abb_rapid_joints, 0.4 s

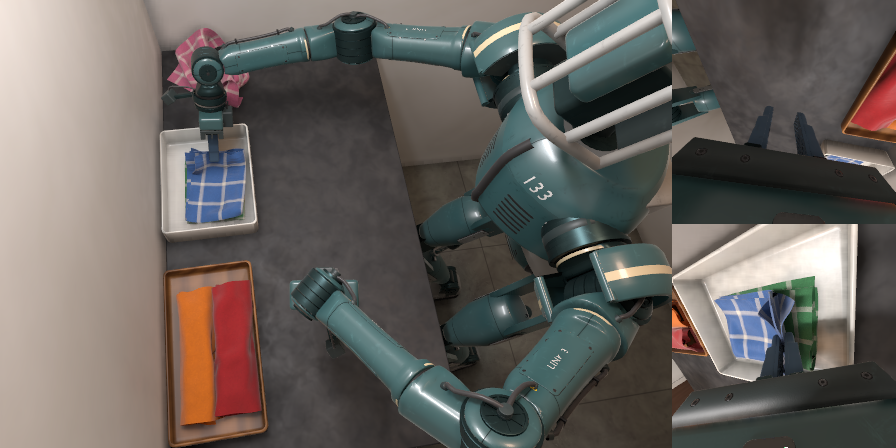R joints 69 32 -66 41 93 -78 2, 626 -281 52, 9 41 -91, 3 -91 -41, 4. L joints 115 32 -127 102 -53 58 131, 426 104 143, -17 -26 -95, 98 -16 -13, 31. Torso joints 324. Camera 511 372 1063, -12 -40 -91, -99 15 6
T_ROB_R: MoveAbsJ [69.4,32.4,-65.6,41.3,93.1,-77.8,2.2], vmax, fine, tool0;
T_ROB_R: g_MoveTo 4.4;
T_ROB_L: MoveAbsJ [115.3,32.3,-127.0,101.6,-52.9,58.2,130.8], vmax, fine, tool0;
T_ROB_L: g_MoveTo 30.6;
Set_torso [324.4];

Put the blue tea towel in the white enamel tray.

T_ROB_R: MoveAbsJ [68.8,31.8,-65.3,39.1,93.1,-77.3,0.1], vmax, fine, tool0;
T_ROB_R: g_MoveTo 0.1;
